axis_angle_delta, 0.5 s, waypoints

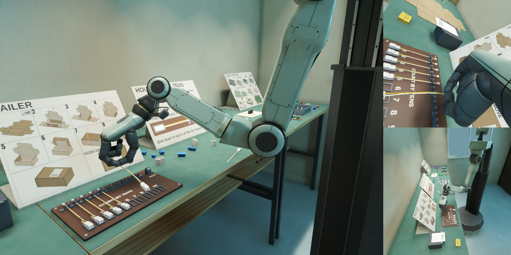R 596 -72 853, 9 4 -100, 95 29 9, 0, tips 20 50 128, 25 62 130, 8 52 83, -13 50 74. Base. Camera 427 632 1157, -7 -96 -26, -100 8 -2

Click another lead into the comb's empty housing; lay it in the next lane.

position: 6.9 6.3 -0.1; rotation: -0.02 0.04 -1.00 30.7; thumb: 0.4 0.4 -0.2; index: 0.0 -0.2 -0.1; middle: 0.0 0.0 0.0; ring: 0.0 0.0 -0.1
base: 0.0 0.0 0.0
